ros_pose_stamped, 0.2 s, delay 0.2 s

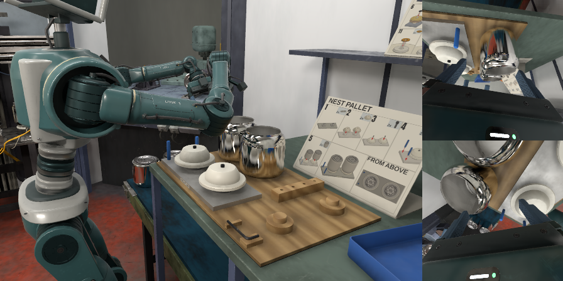R 543 30 207, 21 22 -95, -75 -59 -30, 110. L 589 209 203, 15 -65 -75, 98 -2 21, 110. Base. Camera -56 -995 497, 45 84 -31, 88 -47 0
right_pose: {position: {x: 0.5435, y: 0.0295, z: 0.2072}, orientation: {x: -0.890, y: 0.429, z: -0.046, w: 0.146}}
right_gripper: {position: 0.1100}
left_pose: {position: {x: 0.5885, y: 0.2089, z: 0.2028}, orientation: {x: 0.691, y: 0.630, z: -0.175, w: 0.309}}
left_gripper: {position: 0.1100}
base: {forward: 0.0000, left: 0.0000, turn_left: 0.000}

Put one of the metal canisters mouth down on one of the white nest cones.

right_pose: {position: {x: 0.6103, y: 0.0086, z: 0.2052}, orientation: {x: -0.750, y: 0.647, z: 0.023, w: 0.135}}
left_pose: {position: {x: 0.6142, y: 0.1808, z: 0.1970}, orientation: {x: 0.604, y: 0.684, z: -0.254, w: 0.321}}
base: {forward: 0.0001, left: 0.0000, turn_left: 0.000}
